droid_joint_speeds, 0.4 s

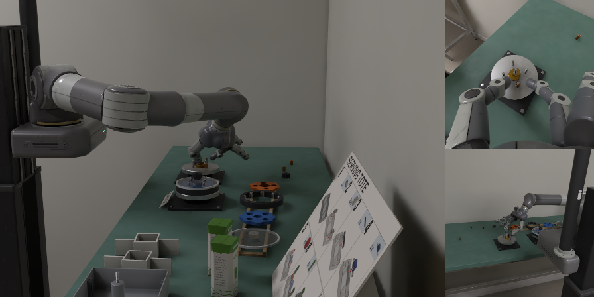R joints 54 92 84 114 -73 72 -2, 470 206 80, -29 65 -70, 89 45 6, 29, tips 0 -29 176, 30 123 158, 0 23 178, -30 124 157. Torso joints 794. Base. Camera 596 -1632 519, -4 98 -22, 100 4 0

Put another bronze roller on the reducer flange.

[0.03, -0.09, 0.12, 0.11, -0.05, -0.38, 0.77, 0.84, 0.000, 0.003, -0.002, 0.000, 0.000, 0.000, 0.000, 0.000, 0.000, 0.000, 0.000, 0.000, -0.002, 0.000, 0.000, 0.000]
